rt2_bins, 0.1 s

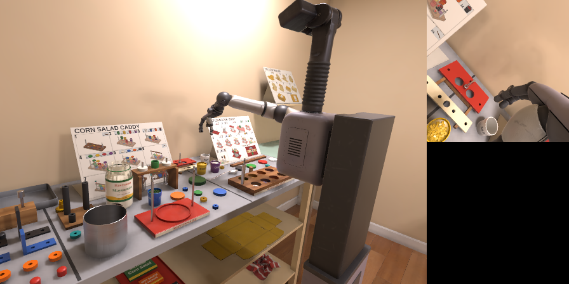R 618 -63 1080, 0 0 -100, 100 0 0, 68, tips 13 -1 104, 20 80 106, 6 79 105, -9 34 55. Base. Camera -300 753 1317, 71 -67 -23, -68 -73 6

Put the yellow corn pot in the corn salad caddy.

0 129 129 118 128 128 128 42 128 128 128 128 128 128 128 128 128 128 128 128 128 128 128
